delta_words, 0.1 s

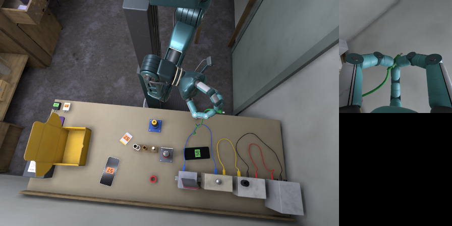R 151 464 152, 64 -11 -76, -71 -45 -54, 8, tips 0 -13 136, 9 5 136, -12 7 136. Base. Camera 1072, 1 95 30, 100 -1 0

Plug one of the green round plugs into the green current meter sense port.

R left 2 tipaway 0 close 8t500504497i500499500m506494495 B500500500
